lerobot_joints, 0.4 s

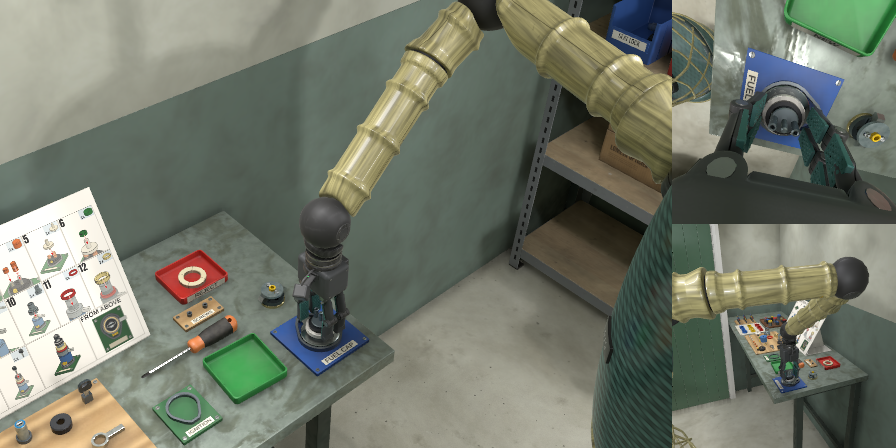R joints 101 51 44 113 81 53 8, 627 -287 56, 0 0 -100, 82 -58 0, 55. Torso joints 809. Camera 411 780 1201, 14 -75 -64, -98 -22 4
{"j1.pos": 101.2, "j2.pos": 50.6, "j3.pos": 44.3, "j4.pos": 113.0, "j5.pos": 81.3, "j6.pos": 53.3, "j7.pos": 7.7, "grip.pos": 49, "t1.pos": 809.0}

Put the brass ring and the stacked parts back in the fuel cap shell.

{"j1.pos": 103.5, "j2.pos": 51.4, "j3.pos": 44.5, "j4.pos": 114.4, "j5.pos": 82.9, "j6.pos": 54.9, "j7.pos": 7.1, "grip.pos": 49, "t1.pos": 809.1}
